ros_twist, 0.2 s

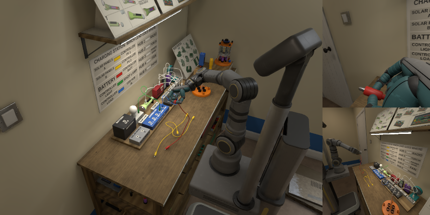R 361 -49 352, -10 81 -58, 99 16 6, 1, tips 14 28 90, 16 45 92, 6 38 52. Base. Camera 16 789 1002, 36 -72 -60, -90 -44 0

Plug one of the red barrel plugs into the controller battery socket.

twist: {linear: {x: 0.068, y: -0.084, z: -0.087}, angular: {x: -0.66, y: -0.10, z: -0.12}}
gripper: {position: 0.001}
thumb: {thumb_x: 0.000, thumb_y: 0.000, thumb_z: 0.000}
index: {index_x: 0.000, index_y: 0.000, index_z: -0.005}
middle: {middle_x: 0.000, middle_y: 0.000, middle_z: 0.000}
cmd_vel: {linear: {x: 0.000, y: 0.000}, angular: {z: 0.00}}
